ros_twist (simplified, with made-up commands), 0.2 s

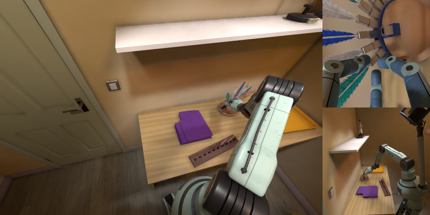R 425 -593 132, 72 -38 -58, -26 63 -73, 16, tips 0 -19 147, 9 5 146, -16 9 147. Base. Camera 42 179 834, 60 -26 -76, -40 -92 0

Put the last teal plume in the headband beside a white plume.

twist: {linear: {x: -0.008, y: 0.012, z: 0.029}, angular: {x: 0.02, y: 0.30, z: -0.12}}
gripper: {position: 0.014}
thumb: {thumb_x: 0.000, thumb_y: 0.000, thumb_z: 0.000}
index: {index_x: 0.000, index_y: 0.000, index_z: 0.000}
middle: {middle_x: 0.000, middle_y: 0.000, middle_z: 0.000}
cmd_vel: {linear: {x: 0.000, y: 0.000}, angular: {z: 0.00}}
